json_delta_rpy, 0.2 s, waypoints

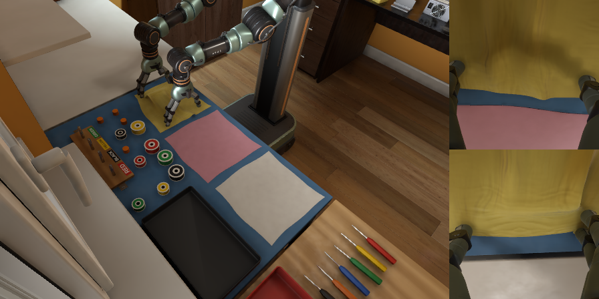R 603 -97 17, 0 0 -100, 100 0 0, 126, tips 0 -72 145, 12 73 146, -12 71 146. L 606 101 15, 0 0 -100, -100 0 0, 126, tips 0 75 145, 12 -75 145, -12 -84 142. Base. Camera 1101 809 837, -46 -44 -77, -74 68 5

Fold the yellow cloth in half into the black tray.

{"right": {"position": {"x": -2.3, "y": 0.1, "z": -4.3}, "thumb": {"thumb_x": 0.0, "thumb_y": -15.0, "thumb_z": -7.0}, "index": {"index_x": 0.0, "index_y": 4.0, "index_z": -1.0}, "middle": {"middle_x": 0.0, "middle_y": 7.0, "middle_z": -2.0}}, "left": {"position": {"x": -1.6, "y": -0.2, "z": -1.5}, "rotation": {"roll": 0.0, "pitch": 0.1, "yaw": 0.0}, "thumb": {"thumb_x": 0.0, "thumb_y": -4.0, "thumb_z": 1.0}, "index": {"index_x": 0.0, "index_y": 6.0, "index_z": 2.0}, "middle": {"middle_x": 0.0, "middle_y": 9.0, "middle_z": 4.0}}}
